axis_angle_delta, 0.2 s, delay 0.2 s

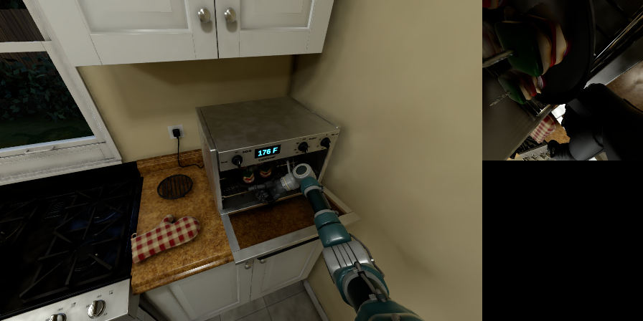R 624 -189 1061, 1 100 3, 28 3 -96, 0, tips 15 19 124, 19 31 79, 6 37 67, -9 33 63, -18 29 62. Base. Head -14 37. Camera 142 -27 1616, 77 -19 -61, -25 -97 0

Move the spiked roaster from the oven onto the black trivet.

position: -0.2 0.0 1.7; rotation: -0.21 -0.98 0.00 7.3; gripper: 0.3; thumb: 0.0 0.1 -0.1; index: 0.0 0.2 -0.6; middle: 0.1 0.3 -0.5; ring: -0.1 0.2 -0.5; little: 0.1 0.2 0.0
base: 0.0 0.0 0.0
